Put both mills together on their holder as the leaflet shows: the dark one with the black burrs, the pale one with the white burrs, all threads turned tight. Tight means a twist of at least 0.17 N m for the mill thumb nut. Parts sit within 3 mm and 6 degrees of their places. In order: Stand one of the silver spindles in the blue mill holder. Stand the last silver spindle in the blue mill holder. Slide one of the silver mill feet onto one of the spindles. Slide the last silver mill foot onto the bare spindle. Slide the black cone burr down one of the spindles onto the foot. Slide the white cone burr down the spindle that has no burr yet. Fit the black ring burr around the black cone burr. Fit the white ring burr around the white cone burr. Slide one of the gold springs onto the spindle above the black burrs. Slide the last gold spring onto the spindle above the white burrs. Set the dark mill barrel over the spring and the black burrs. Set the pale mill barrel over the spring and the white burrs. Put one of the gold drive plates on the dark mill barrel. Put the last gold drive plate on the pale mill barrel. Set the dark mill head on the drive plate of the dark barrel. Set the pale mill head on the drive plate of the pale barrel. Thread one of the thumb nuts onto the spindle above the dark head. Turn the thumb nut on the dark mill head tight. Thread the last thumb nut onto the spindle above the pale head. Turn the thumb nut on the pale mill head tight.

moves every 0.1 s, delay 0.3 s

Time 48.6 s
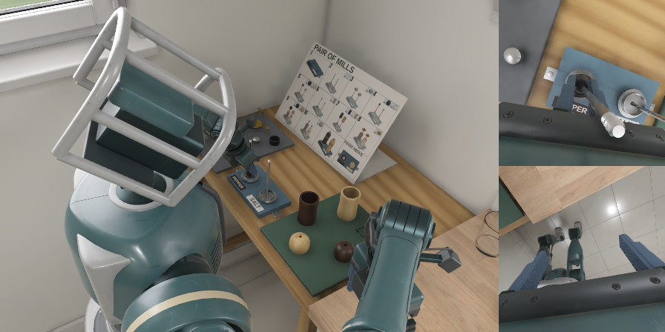C541 R554667349501600500531500405110e518605283 L507736513534590526562500421021e421657514

hold
L499502500499500501513
hold
hold
hold
L497501498
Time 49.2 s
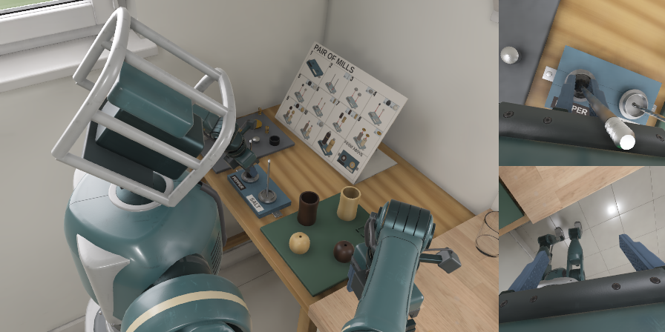C541 R553667349501600500531500405110e518605283 L507736513534590526561500421029e421657514

L493498496
L487493494
L481487494500499500500
L477486501500498500500
L477489515500497500500
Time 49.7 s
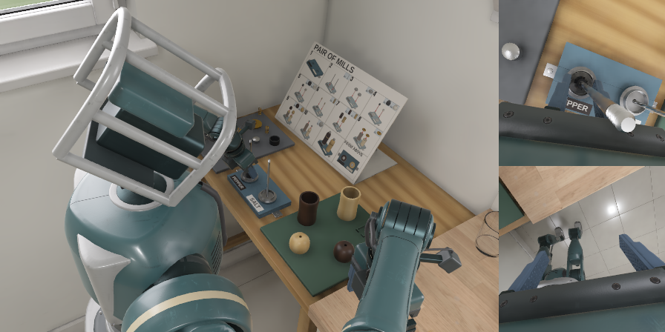C541 R554667350501600500531500405110e518605283 L504735511533591526562500421034e418657513

L479494528500495500500
L480497539500494500500e478503486
L480499545500494500500
L479500546500494500500
L480502544500494500500
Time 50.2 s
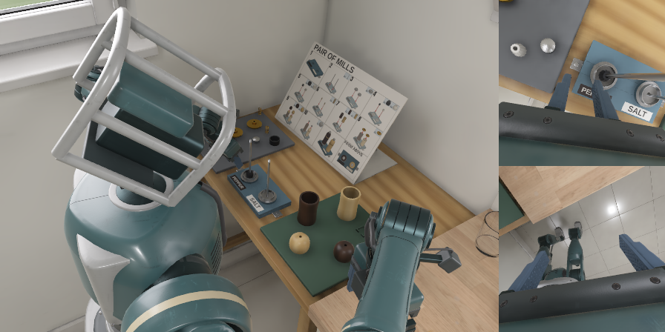C541 R554667349501600500531500405110e518604283 L492730521531591529567500426034e404658505

L482504541500494500500
L486506532500496501500e500502500
L491508519501498501500
L496507508501499500500
L499503503
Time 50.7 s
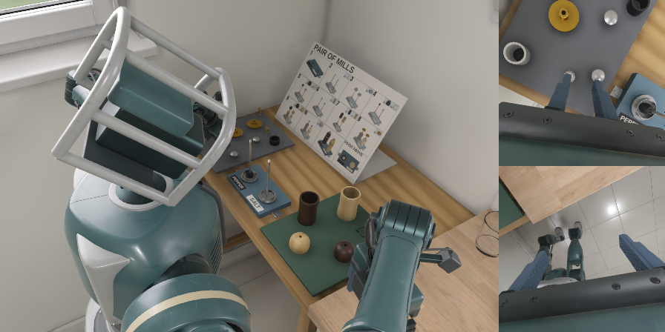C541 R553667349501600500531500405110e518605283 L483732543528591531574500433034e401658503

hold
hold
hold
L500507499
L500514499
L500517500
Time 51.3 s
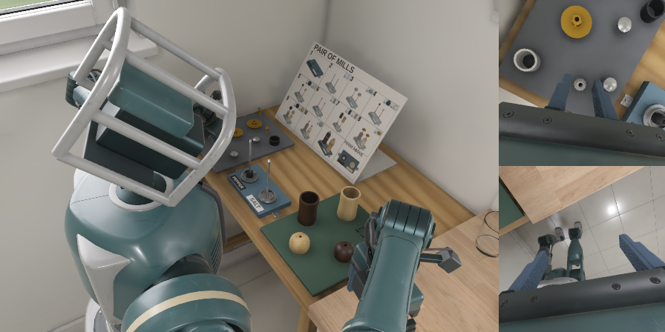C541 R553667349501600500531500405110e518605283 L482733546528591532575501433034e401658503

L500515500500499501500
L500509500
L500503500500500500500
L500500500
hold
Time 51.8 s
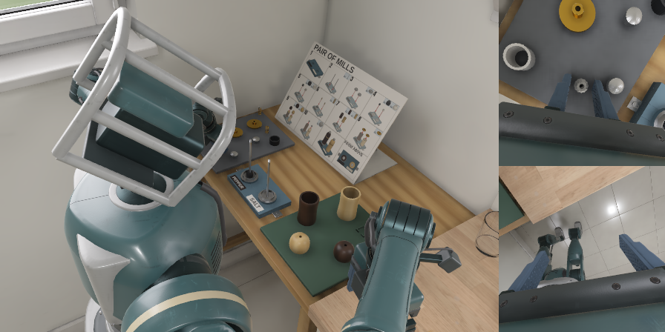C541 R554667349501600500531500405110e518605283 L482741545527591532575501434034e404658505

L500500500500500500466
hold
hold
hold
L500499500
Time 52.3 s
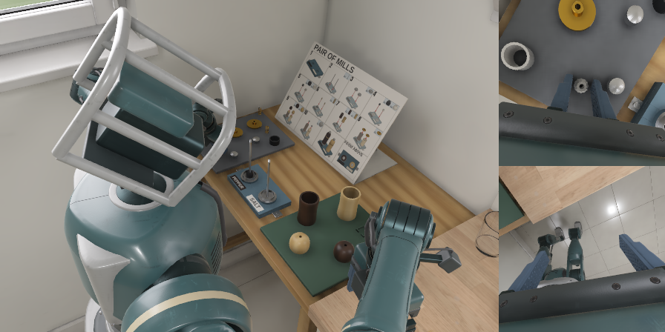C541 R554667349501600500531500405110e518605283 L482741545527591532575501434022e404658505

L501492500
L501483499
L501470498
L503458496e488503491
L505451492500501500500
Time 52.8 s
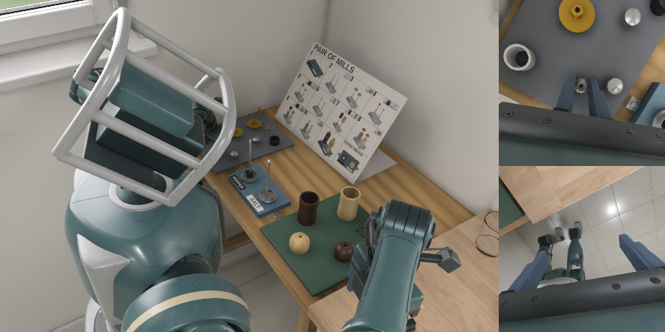C541 R554667349501600500531500405110e518605283 L482737545527591532575501434020e403658504

L509450487
L514452480500502500500
L519456474499503500500
L523464468499503500500e514501510
L527472462500504500500e518501513
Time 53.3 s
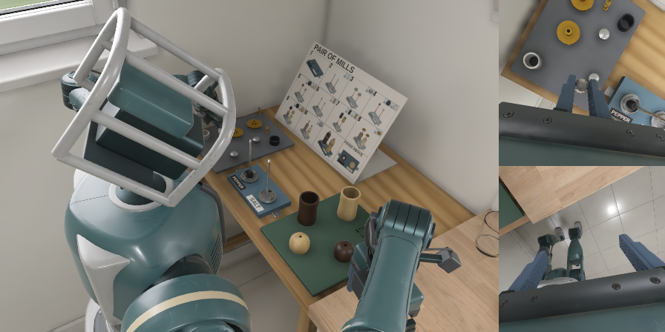C541 R553667349501600500531500405110e518605283 L486712540528591532574501433020e399658501

L530481458500504500500e525498517
L531489456500504500500
L532495455500505500500
L532495455500505500500
L530497457499504500500
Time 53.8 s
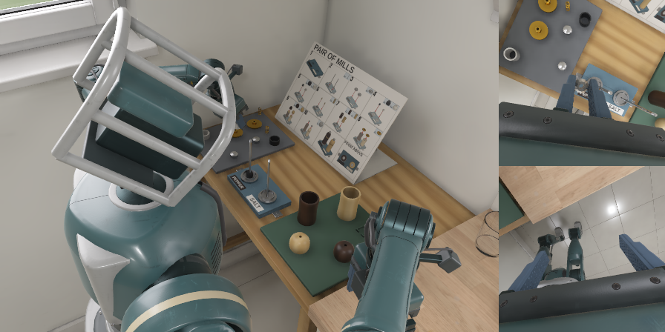C541 R553667349501600500531500405110e518605283 L500699519530591530569501428020e410657509

L528499460499504500500
L525501464500504500500
L521503469500503500500e537493507
L513507480500502500500e524495504
L507508491e510498502
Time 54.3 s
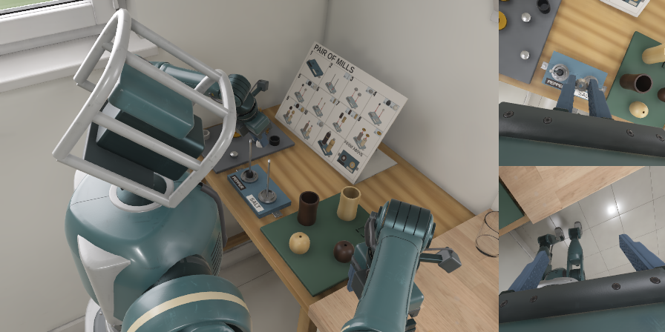C541 R554667349501600500531500405110e518605283 L515697497532591528563501423020e432654517

L502506497
hold
hold
L500502500
L500505501
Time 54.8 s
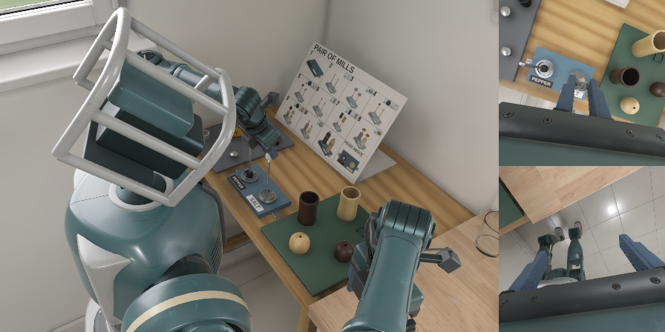C541 R553667349501600500531500405110e518605283 L519700491533591527562501422020e439652518

L499510501
L499515500
L500524500
L500535500
L500545500
L500550499
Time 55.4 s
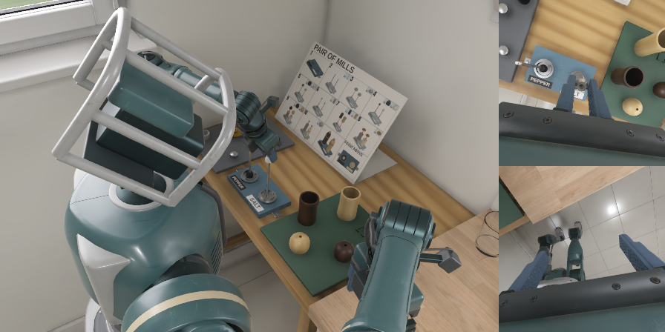C541 R553667349501600500531500405110e518605283 L519705491533591527562501421020e439654518

L500549499
L500544500
L500531500e508505501
L499518500e505500501
L500507500e503500500
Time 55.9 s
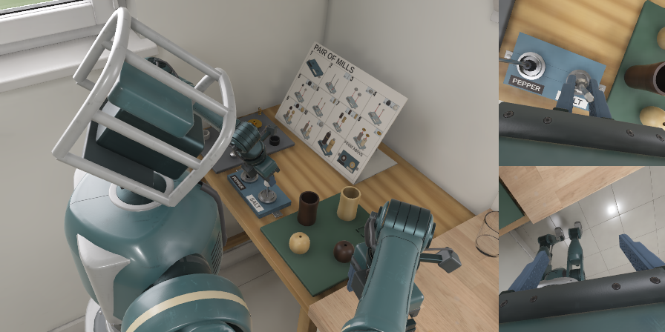C541 R554667349501600500531500405110e518605283 L519730491533591527562501421020e443659518

hold
L500502500
hold
L500502500499500500528
hold
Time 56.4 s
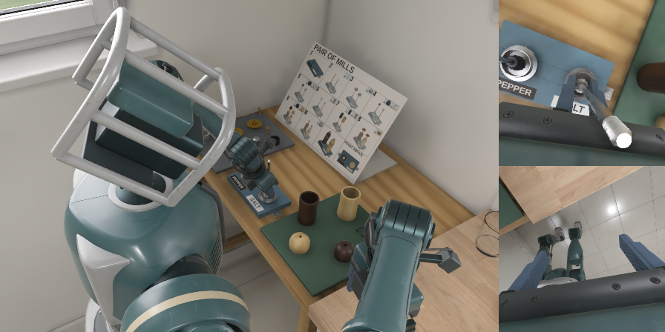C541 R553667349501600500531500405110e518604283 L519736491533591527562501421020e445660518

hold
hold
hold
hold
L499501502
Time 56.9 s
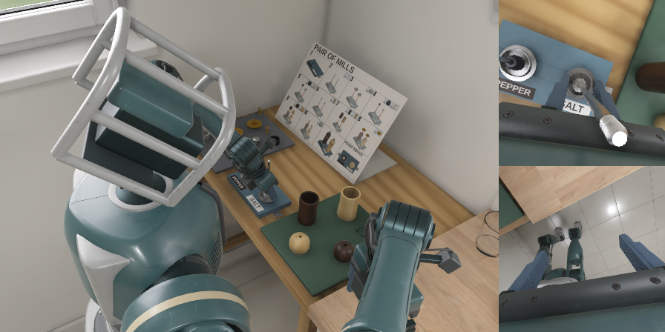C541 R553667349501600500531500405110e518604283 L519736490534591526561500421047e445660518

L499495502
L499485502
L500468501
L501455501501500500500
L500448504
L501447507
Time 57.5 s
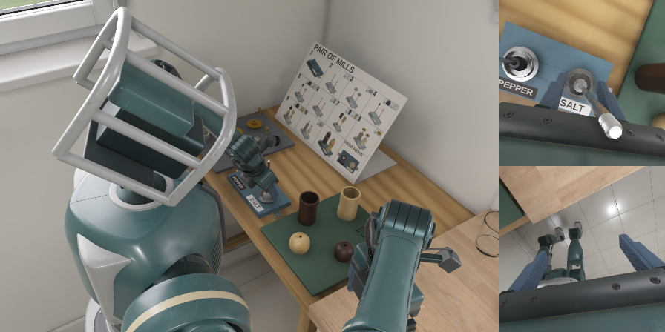C541 R554667350501600500531500405110e518605283 L519732491533591526562500421048e442658518

L501453512
L502464518
L503484524500499500500
L504501530
L505513538500499500500
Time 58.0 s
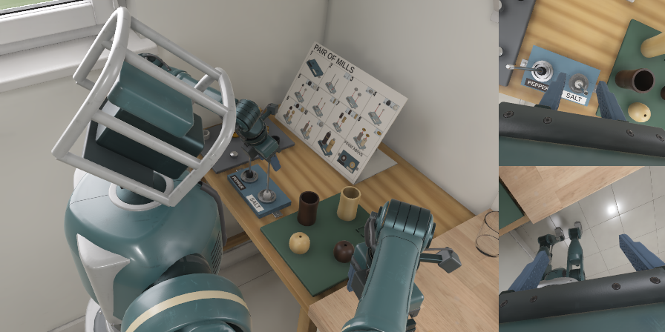C541 R553667349501600500531500405110e518604283 L519706495533590527562501421048e436654518

L505519546500499500500
L505523550500499500500
L505523551500499500500
L506523551500498500500
L506523551
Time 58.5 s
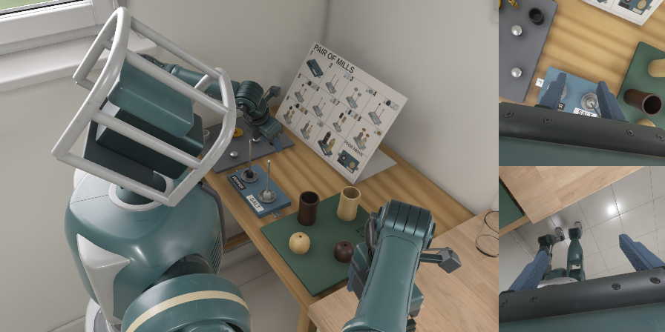C541 R553667349501600500531500405110e518604283 L522709515532591527563501422048e431655517

L506524551
L506524550501499499500
Re500500501 L506525547e519501503
L505525542500499500500
L504519530
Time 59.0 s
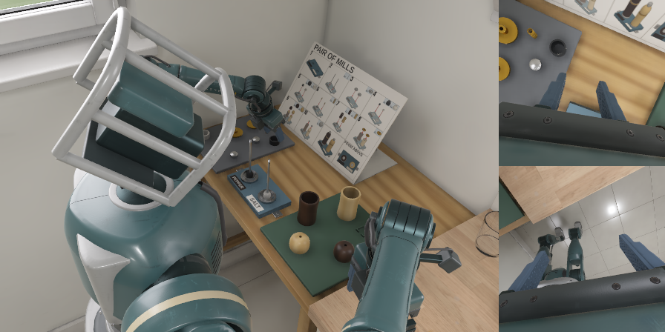C541 R553667349501600500531500405110e518604283 L525722542531591528565501424048e436656518

L502516516
L501508506
hold
hold
hold
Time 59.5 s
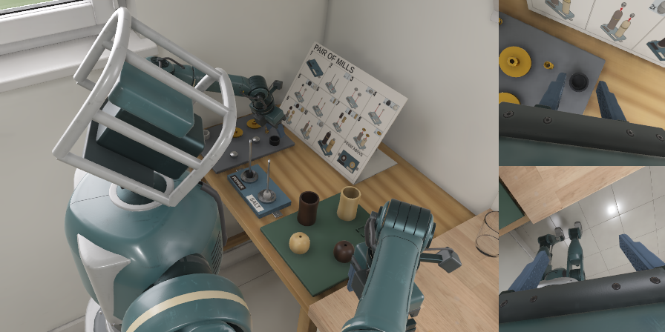C541 R554667349501600500531500405110e518605283 L527733559531591528566501424048e444657518

hold
L500507500501499500500
L501514500
L501517500
L500515500
L499509500
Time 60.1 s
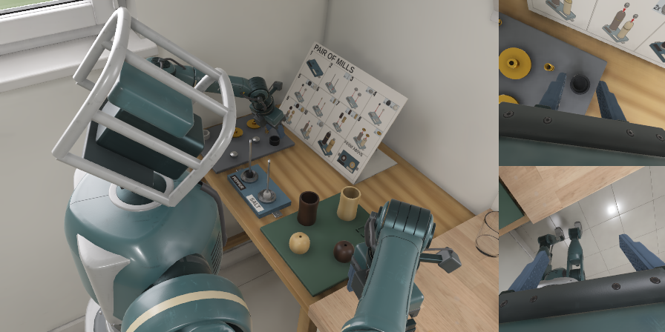C541 R553667349501600500531500405110e518605283 L527735558531591529566502425048e445658518

L500503500
hold
hold
L500500500500500500460
L500500500500500500460
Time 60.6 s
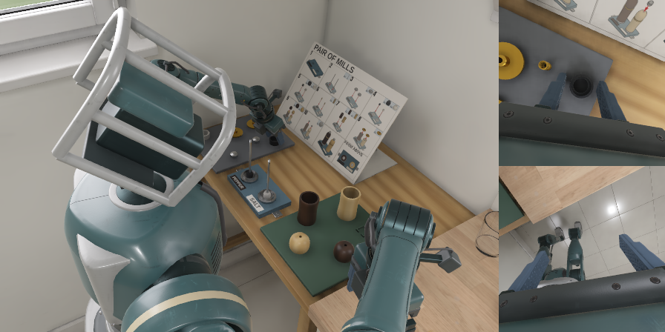C541 R554667349501600500531500405110e518604283 L527740559531591529566502425048e446659518

L500500500500500500460
L500500500500500500460
hold
hold
L500499499
L500493499
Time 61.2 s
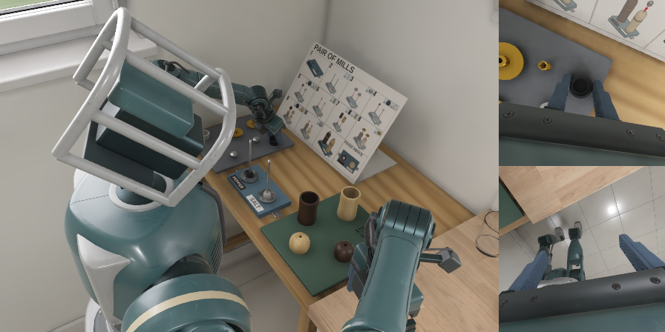C541 R553667349501600500531500405110e518605283 L527740559531591529566502425034e446659518

L499484497
L495472489
L490462479500501500500
L486459470
L484461465500501500500
L483463462500502500500
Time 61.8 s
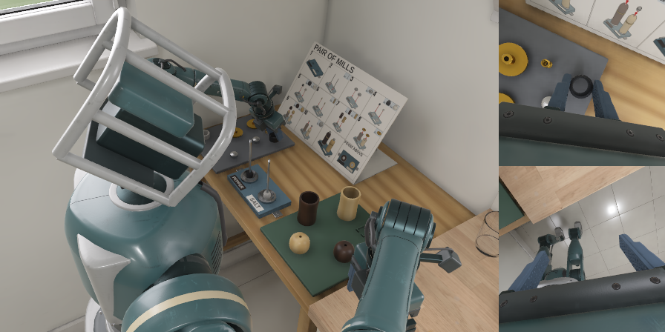C541 R554667350501600500531500405110e518605283 L526731555531591529566502425034e439657518

L482464460
L482465459499502500500
L482467458
L483470460499501501500
L483473462500502501500
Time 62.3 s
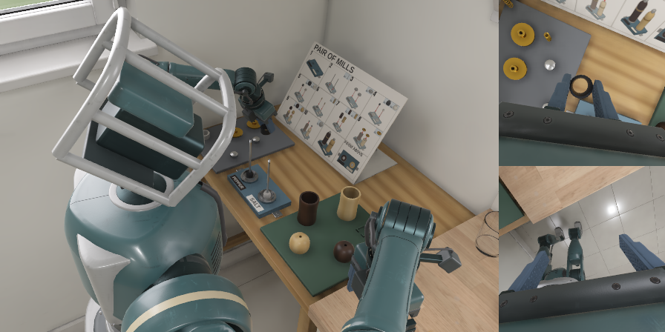C541 R553667349501600500531500405110e518604283 L517710536532590529564502423034e423655515

L485481466
L488491472499501500500
L493502483e495503497
L497508492e498503498
L499507497e499502499
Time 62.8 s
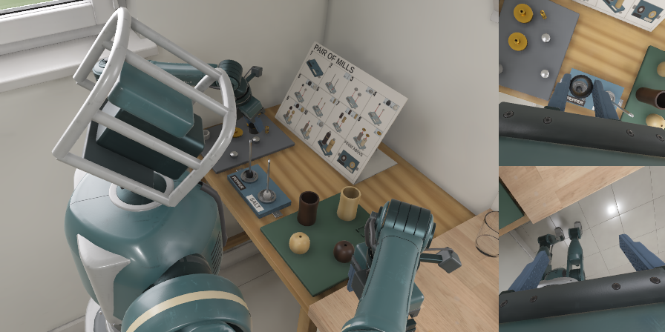C541 R553667349501600500531500405110e518604283 L508697516533590528562502422034e416655512

Le500500499
hold
hold
L500507501
L500515501
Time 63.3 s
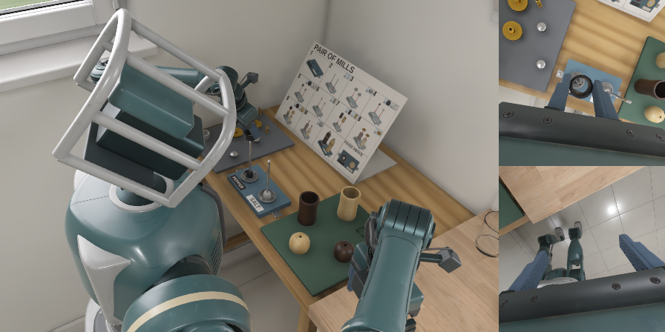C541 R553667349501600500531500405110e518605283 L507699513533590527562501422034e415655511

L500526500
L500536500
L500544500
L500546500
L500545499
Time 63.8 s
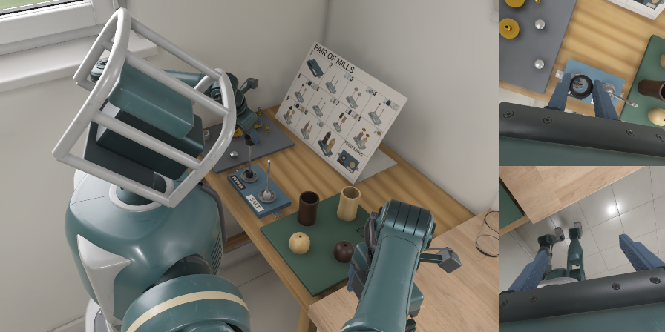C541 R553667349501600500531500405110e518605283 L507705513533591527562501422034e415655511

L500540499
L499531500
L499521500
L500514500
L500510500
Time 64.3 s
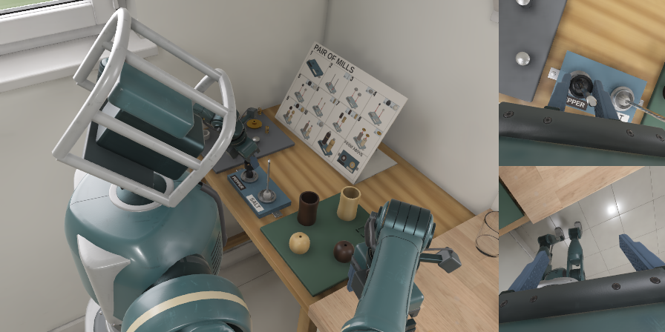C541 R554667349501600500531500405110e518605283 L507730513533591527562501421034e420655513

hold
hold
L500502500
hold
L500502500500500500514
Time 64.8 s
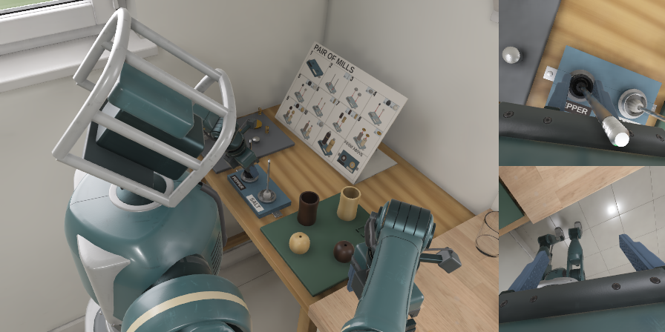C541 R553667349501600500531500405110e518605283 L506736513533590527562501421034e422656514

hold
hold
hold
L499498499
L495495496
L489491494
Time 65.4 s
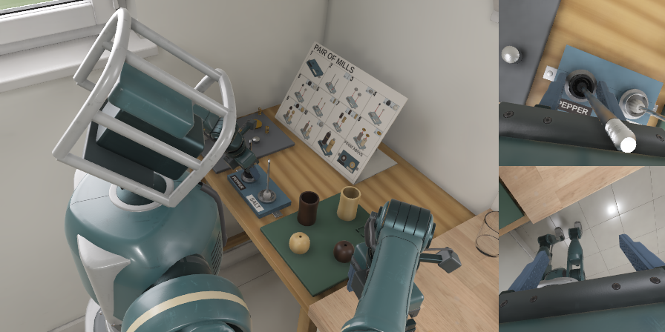C541 R554667349501600500531500405110e518605283 L506736513533590527562501421048e422656514

Re501500500 L479485496500497500500e474499489
L470482501500494500500e465499483
L465484515500489500500e462498479
L464489531500485500500e467498480
L468494544500483500500e474499483
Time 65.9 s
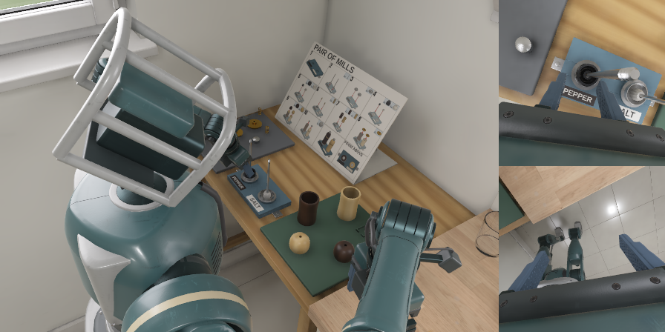C541 R554667349501600500531500405110e518605283 L498730511532590528565501424048e411655509

L472497550500482500500
L474500553500481500500
L475502553500481500500
L475503553500482500500
L476504552500483501500e505503505
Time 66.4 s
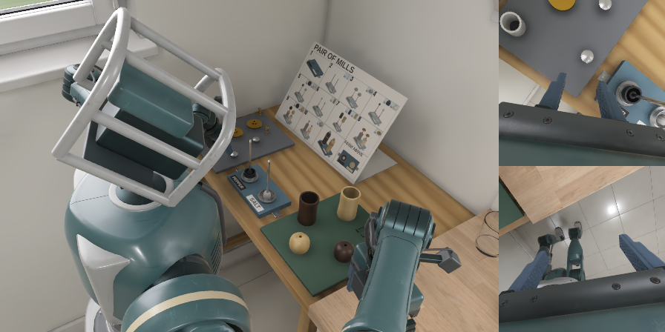C541 R553667349501600500531500405110e518605283 L482727534522590537585501448048e399654502

L477506549500483501500e508504507
L480507544500485500500e510503507
L486508531501489500500e509501508
L491509518501494500500e507500506
L497506508e504500504
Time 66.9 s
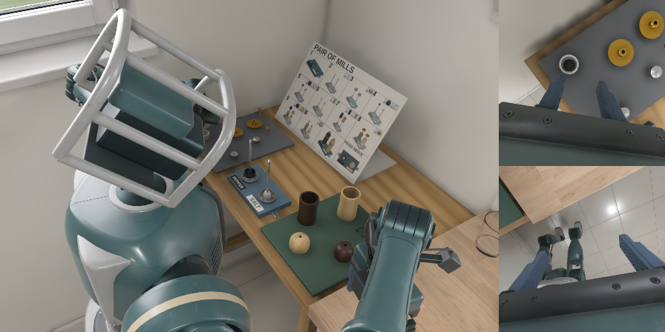C541 R554667349501600500531500405110e518605283 L469730561509591541597501477048e403655504

L499502502500499500500e502500501
Le501501500
hold
L500501500
L500506500
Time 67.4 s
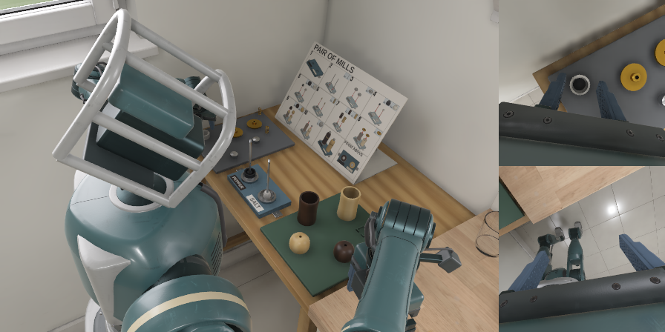C541 R553667349501600500531500405110e518605283 L467733566507591542598501483048e405655506

L500513499
L500516499500501501500
L500515500
L500509500500500500500
L500503500
hold
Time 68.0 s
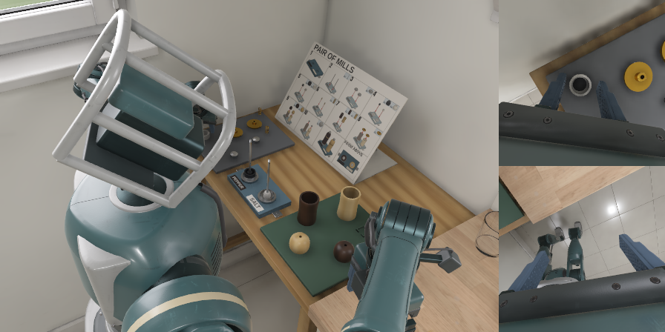C541 R554667349501600500531500405110e518605283 L467738566506591542598502482048e407655507

hold
L500500500500500500460
L500500500500500500460
L500500500500500500460
L500500500500500500465
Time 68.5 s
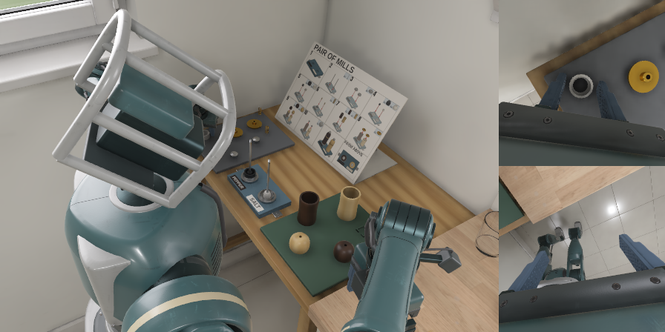C541 R553667349501600500531500405110e518605283 L467739566507590542598501482042e407655507

L500499500
L500493500
L501484499
L502471497500501500500
L504460494500502500500e487500492
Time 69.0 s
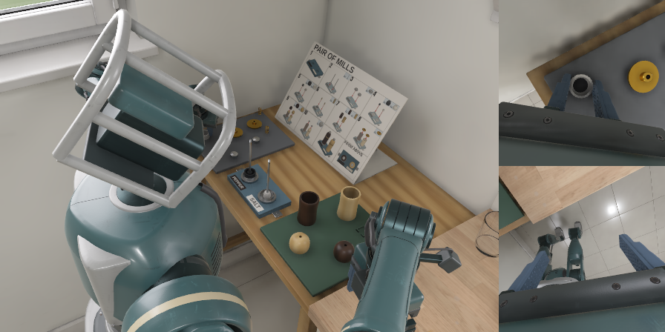C541 R554667349501600500531500405110e518605283 L467738566506590542598501482034e407655507

L509454489500503500500e488501492
L513454483500505500500e490502493
L518458475500507500500e494501496
L523463469500509500500e498501499
L526470464500510500500e502500502
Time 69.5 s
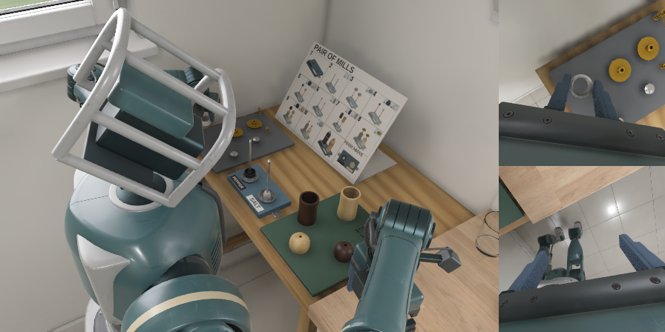C541 R553667349501600500531500405110e518605283 L471718561509590542597501477034e401655503

L528476461500511500500e506500504
L530482459500512500500e509500507
L531486458499512500500e513500509
L532489456499512500500e518500512
L532490456500513500500e520499513
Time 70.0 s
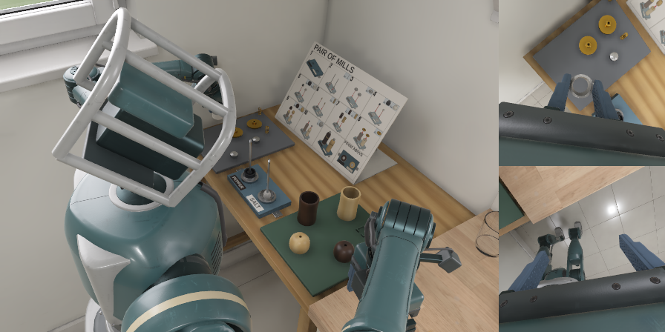C541 R553667349501600500531500405110e518605283 L484702541516590540591501459034e402655504

L532491456500513500500e524499514
L532491456499513500500
L531491456499513500500
L530492456500512500500
L529494459500511500500
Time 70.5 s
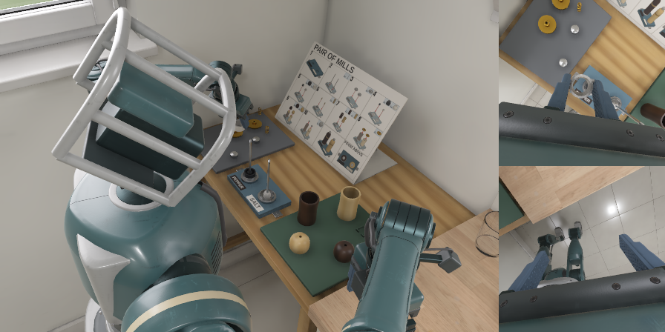C541 R553667349501600500531500405110e518605283 L501697518525590535580501439034e414654511

L527497462500511500500
L524502466500510500500
L520507472499508500500
L512511483499505500500
L505513492
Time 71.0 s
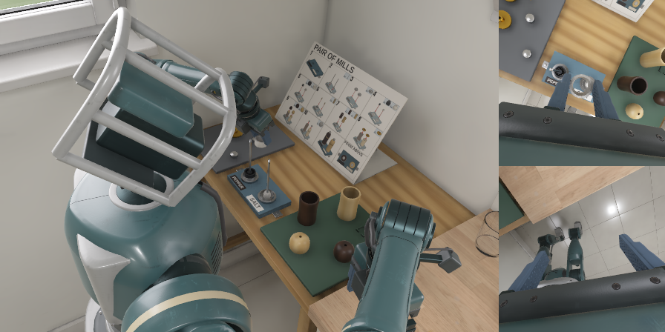C541 R554667349501600500531500405110e518605283 L516694496531590529565502424034e434653517

L501508498500501499500
hold
hold
L500500500
L500501500
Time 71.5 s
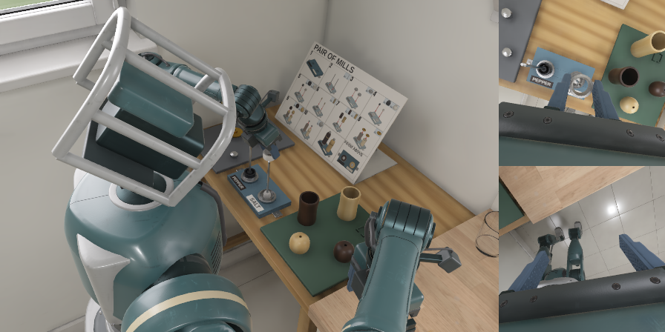C541 R553667349501600500531500405110e518605283 L519699491533590527561501421034e439654518

L500506500
L500514500
L500526500
L500537500
L500544500
L500546500
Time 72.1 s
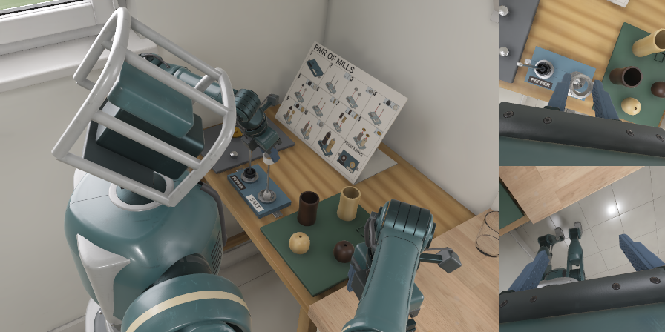C541 R553667349501600500531500405110e518605283 L519705491533590527562501421034e438655518

L499544500
L499540500e507506501
L500531500
L501521501
L500514500
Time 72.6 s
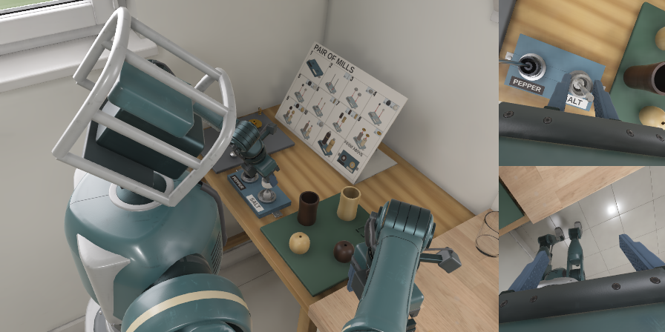C541 R553667349501600500531500405110e518605283 L519728491533591527561501421034e441659518

L499510500
L500505500
L500502500
hold
hold
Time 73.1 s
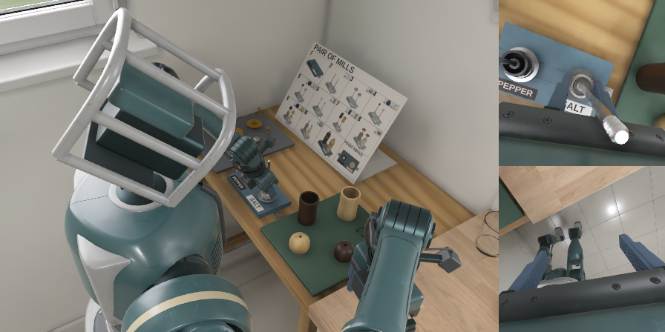C541 R553667349501600500531500405110e518605283 L519736491534590527561501421034e443661518

L500501500500500500514
hold
hold
hold
L500496500
L500488500
